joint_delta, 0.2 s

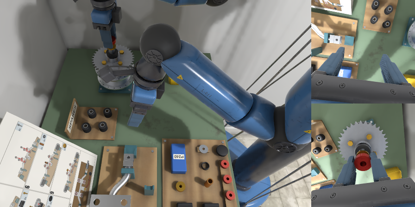R joints -25 37 70 0 -107 -165, 587 21 207, -1 0 -100, 18 -98 0, 34. L joints 0 -8 129 -5 -108 -164, 411 233 197, 23 8 -97, 31 -95 0, 80. Torso joints 820. Base. Camera 273 512 676, 16 -54 -83, -94 -33 4

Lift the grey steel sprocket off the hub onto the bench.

R500497506499503496495 L499501499500500500500 B500500500
